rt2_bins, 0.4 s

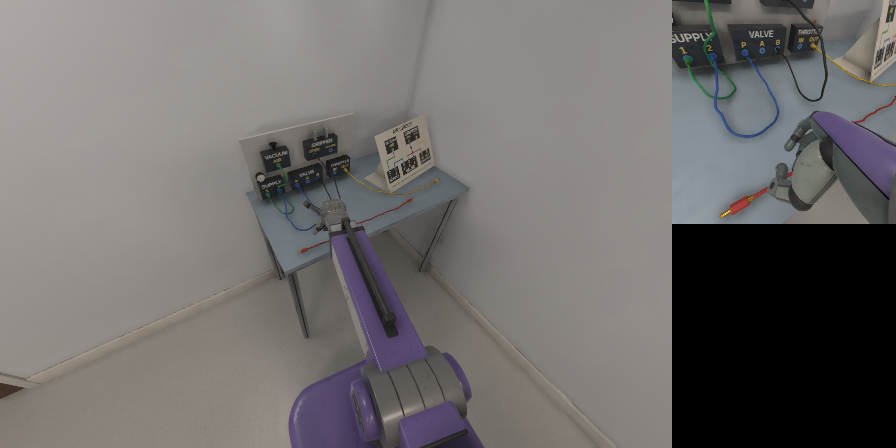R 655 -27 74, 11 45 -88, 72 -65 -24, 6, tips 17 30 104, 18 66 105, 6 36 87, -9 32 78, -18 32 70. Base. Camera 28 140 775, 65 -26 -72, -37 -93 0

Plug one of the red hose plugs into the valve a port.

0 130 129 127 128 128 128 240 128 128 128 128 128 128 128 128 128 128 128 128 128 128 128 119 124 128
